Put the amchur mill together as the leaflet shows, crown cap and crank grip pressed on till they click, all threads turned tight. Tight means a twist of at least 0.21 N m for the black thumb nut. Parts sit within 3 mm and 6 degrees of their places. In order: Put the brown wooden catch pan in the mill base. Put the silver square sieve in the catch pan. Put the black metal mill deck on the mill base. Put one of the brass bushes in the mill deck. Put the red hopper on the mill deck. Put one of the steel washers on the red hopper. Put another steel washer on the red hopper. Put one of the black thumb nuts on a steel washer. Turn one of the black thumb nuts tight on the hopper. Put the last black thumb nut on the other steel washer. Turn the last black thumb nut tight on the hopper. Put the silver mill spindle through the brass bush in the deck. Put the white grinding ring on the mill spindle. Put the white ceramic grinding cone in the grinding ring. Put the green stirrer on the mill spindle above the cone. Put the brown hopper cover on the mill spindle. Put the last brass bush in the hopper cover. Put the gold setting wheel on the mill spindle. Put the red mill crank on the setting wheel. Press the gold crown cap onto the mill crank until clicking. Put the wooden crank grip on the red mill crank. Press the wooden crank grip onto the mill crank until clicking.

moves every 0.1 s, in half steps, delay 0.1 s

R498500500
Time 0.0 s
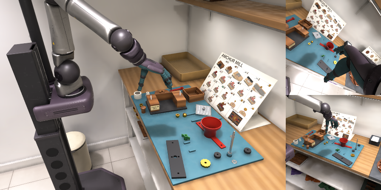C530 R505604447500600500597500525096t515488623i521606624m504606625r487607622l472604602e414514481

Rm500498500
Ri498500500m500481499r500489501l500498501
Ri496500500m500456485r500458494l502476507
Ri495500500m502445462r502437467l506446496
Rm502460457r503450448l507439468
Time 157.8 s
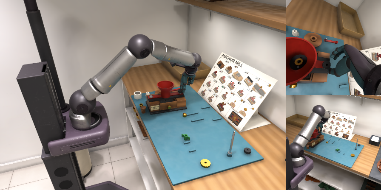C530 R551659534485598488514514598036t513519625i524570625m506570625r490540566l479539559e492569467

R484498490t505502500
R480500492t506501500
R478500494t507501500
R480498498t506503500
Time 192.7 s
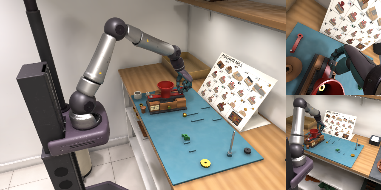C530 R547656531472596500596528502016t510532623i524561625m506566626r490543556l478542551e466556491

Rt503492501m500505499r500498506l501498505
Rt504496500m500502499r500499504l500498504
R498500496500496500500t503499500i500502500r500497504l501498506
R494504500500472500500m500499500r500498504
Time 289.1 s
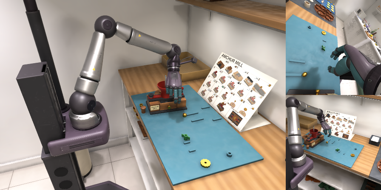C530 R535645481500600498486498401032t515524624i524571626m506570625r490540566l478539560e457556499

R526590366502570500500
R524586376502560498500
R518574404500546498500
R512560432500532498500
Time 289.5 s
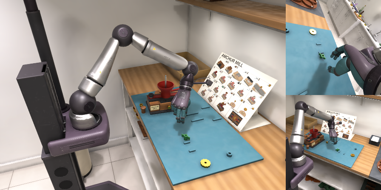C530 R539658462499600500452499412032t515524624i524571626m506570625r490540566l478539560e475566498

R504540462
R502522480500510500500
R500510492
hold
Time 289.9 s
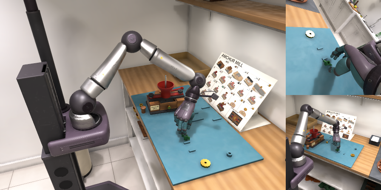C530 R541668452500600500437500422032t515524624i524571626m506570625r490540566l478539560e483572496

hold
hold
hold
R498516496
R500534496
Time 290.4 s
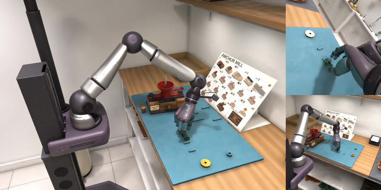C530 R541669451500600500436500423032t515524624i524571626m506570625r490540566l478539560e483573495

R500546496
R500544498
R498530498502498498500
R498516498
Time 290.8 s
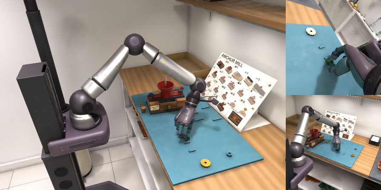C530 R542674451500600499436499423032t515524624i524571626m506570625r490540566l478539560e486576496

hold
R498502498500500500500t500505500i500494500m500495500
R498500500
Ri500493500m500495500
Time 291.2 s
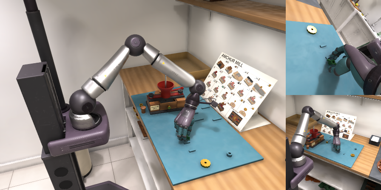C530 R542676451500600500437500423030t515524624i524570626m506569625r490540566l478539560e486576496

R500500500t500504500i500493499m500495500
Rt500504500i500493499m500495500
Ri500494500m500495500
Rt500504500i500495500m500495500
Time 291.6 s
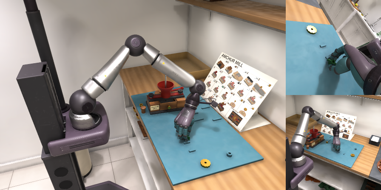C530 R542677451500600500437500423016t515530624i524561625m506562625r490540566l478539560e486577496

Rt500502500i500495500m500494500
Rt500501500i499499500m500499500
Rt500506498i499498499m500498498r500500499l501501499
Rt501512496i499496498m500496497r500500497l501500497
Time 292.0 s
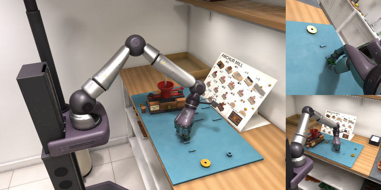C530 R542677451500600500437500423012t515531625i524557626m506559626r490540566l478539560e486577496

Rt501514496i499494498m500494497l501500497
Rt501508498i499496499m500495498r500500497l501500497
Rr500500497l501500497
Rm499495498
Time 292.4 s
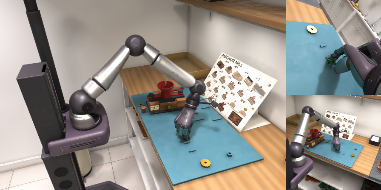C530 R542677451500600500437500423010t515533624i524557626m507559625r490540563l479539557e486577496

Rr500500497l500500498
hold
Rr500501497l500501498
hold
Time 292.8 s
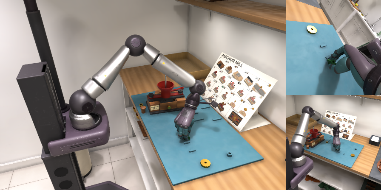C530 R542677451500600500437500423010t515533624i524557626m506559625r490540559l479539554e486577496

R498496498
R498482502t500508498r500501499l500501499
R496462510500496500500
R492440532500490500500
R486424558500484500500i499496498r499501499l500501499
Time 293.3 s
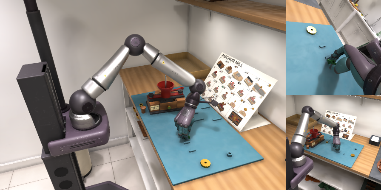C530 R542675451500600500437500423010t515533624i524557626m506559625r490541557l479541552e485576496

R478414584500476500500
R474408604500468500500
R472406614500462500500r500501499
R472404620500460500500
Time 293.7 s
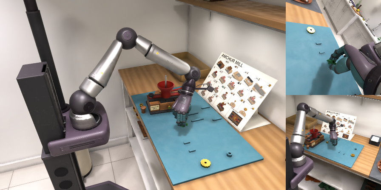C530 R539662463500600500446500416010t515533624i524557625m506559625r490542556l478542551e475568499

R472404620500458500500
R472406622500456500500t501510497i499495499m500495498r500501500
R472406620500454500500t501511496i499495498m500494497
R472406620500454500500t501512496i499494498
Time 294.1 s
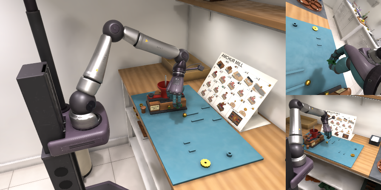C530 R535647482501600500466500406010t515533624i524557625m506559625r490543556l478542551e461560501

R472404620500454500500
R472404620500456500500
R470404620500458502500
R470408620500460502500
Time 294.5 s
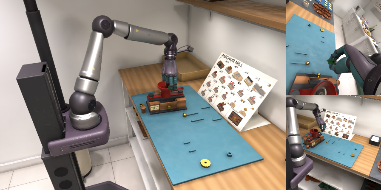C530 R531632501501600500491500400010t515533624i524556625m506559625r490543556l478542551e450555501

R472414616500466500500
R474430606502472500500
R480468576502480500500
R488504546
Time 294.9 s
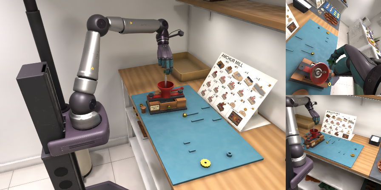C530 R527620518500600499509499400010t515533624i524556625m506559625r490543556l478542551e445554502

R494518520
R496514506
R498506500
hold
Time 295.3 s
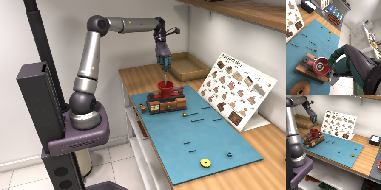C530 R525620526500600500516500401010t515533624i524556625m506559625r490543556l478542551e445555504

hold
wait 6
R498502496500502498500
R496506496498504498500
R496512494498506498500
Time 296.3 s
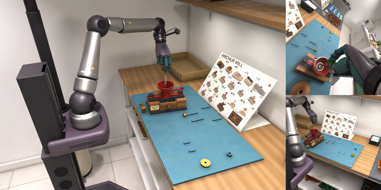C530 R525620526500600500515500401010t515533624i524556625m506559625r490543556l478542551e445555504

R496514494498508498500
R496514494500508498500
R496514494500508498500
R496512494500508498500
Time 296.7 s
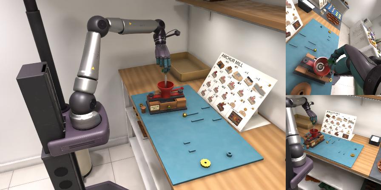C530 R524622526501600499512499401010t515533624i524556625m506559625r490543556l478542551e445556505

R496514494498508498500
R498512496
R498514496
R498512498
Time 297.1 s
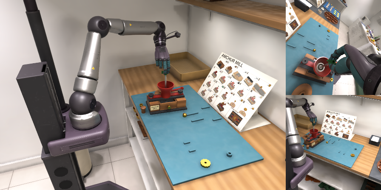C530 R524624525502600498508498400010t515533624i524556625m506559625r490543556l478542551e445556506

hold
R498506498
R498506498
R498498498
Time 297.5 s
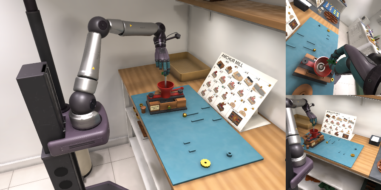C530 R524626525502600498507498400009t515533624i524556625m506559625r490543556l478542551e445557506

Rt502511497
hold
hold
hold
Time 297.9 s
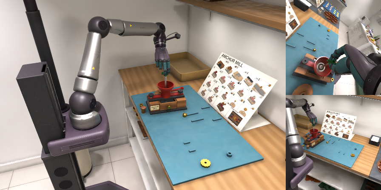C530 R524626525502600498507498400009t515533624i524556625m506559625r490543556l478542551e445557506

hold
hold
R498496496
R498494496
hold
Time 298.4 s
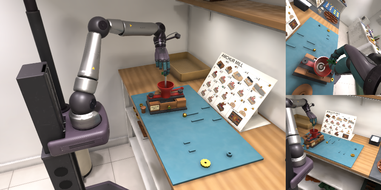C530 R524626525502600498507498400010t515533624i524556625m506559625r490543556l478542551e445557506

hold
hold
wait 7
R500502498496500502500
R500504498494500504500
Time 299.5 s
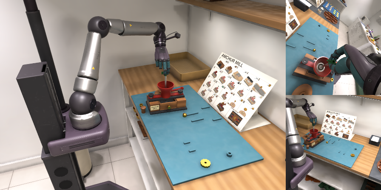C530 R524625525502600498507498400010t515533624i524556625m506559625r490543556l478542551e445557506

R500506498
R498506498496500502500
R498506498
R498508498
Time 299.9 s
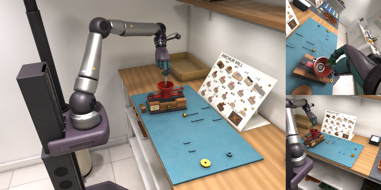C530 R524626525501600496507496400010t515533624i524556625m506559625r490543556l478542551e446558508

R498498498
hold
hold
hold
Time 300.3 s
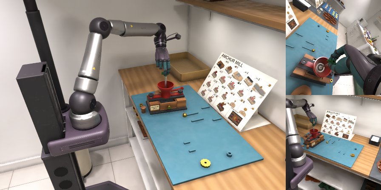C530 R524626525501600495507495400009t515533624i524556625m506559625r490543556l478542551e446558508

hold
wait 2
R498500496
R498502496
R498504498
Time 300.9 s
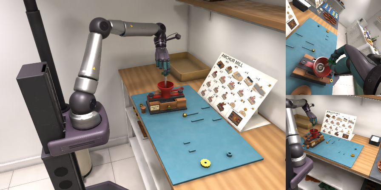C530 R524626525501600495507495400009t516533624i524556625m506559625r490543556l478542551e446558508

R498506498
R498508498
R498498498
hold
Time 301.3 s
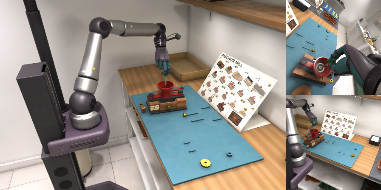C530 R524626525501600495507495400009t516533624i524556625m506559625r490543556l478542551e446558508

hold
hold
hold
hold
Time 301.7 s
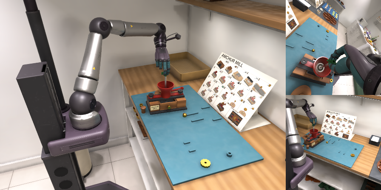C530 R524626525501600495507495400009t516533624i524556625m506559625r490543556l478542551e446558508

R498496496
R498494496
hold
hold
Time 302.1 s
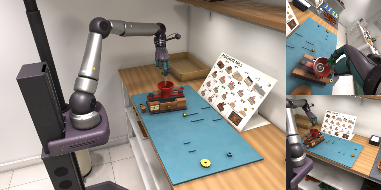C530 R524626525500600495507495400009t516533624i524556625m506559625r490543556l478542551e446558508

R500496498
hold
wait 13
R500500500498500502500
R502502502494500504500
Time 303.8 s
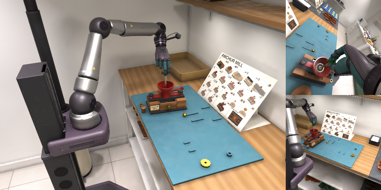C530 R524625525501600495507495400009t516533624i524556625m506559625r490543556l478542551e446558508

R502502502492500504500
R500504500
R498504498
R498504498
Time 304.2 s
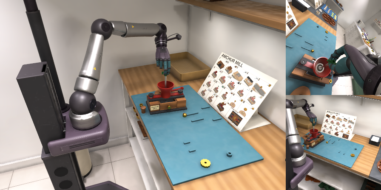C530 R524626526499600491507491401009t516533624i524556625m506559625r490543556l478542551e448560510

R498504498
R500506498
R500506496t500511497m500494498
R498508496
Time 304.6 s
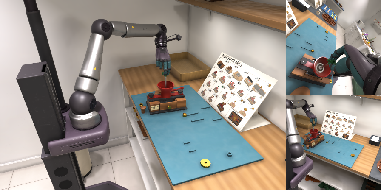C530 R524627526499600491508491401009t516533624i524556625m506559625r490543556l478542551e448560510

R498510496
R498510498
R498512498
R498512498
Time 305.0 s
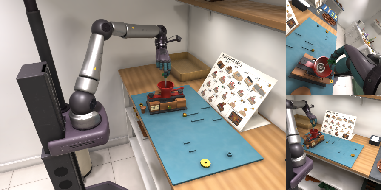C530 R525628526499600491508491401010t515533624i524556625m506559626r490543556l478542551e448561510

R498512496
R498510498
R498508498
hold
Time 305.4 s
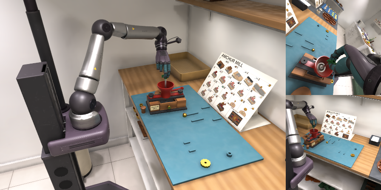C530 R524630526499600491507491401010t515533624i524556625m506559626r490543556l478542551e448561511

hold
hold
R498512496
R500528496
R500544496
